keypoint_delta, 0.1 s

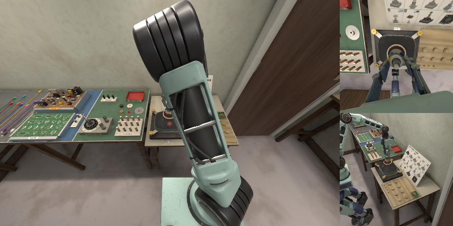R -3 496 523, 0 100 1, 95 0 31, 51. Base. Camera 752, 0 75 66, 100 0 0

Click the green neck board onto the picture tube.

R500500500504500502495500499 B500500500
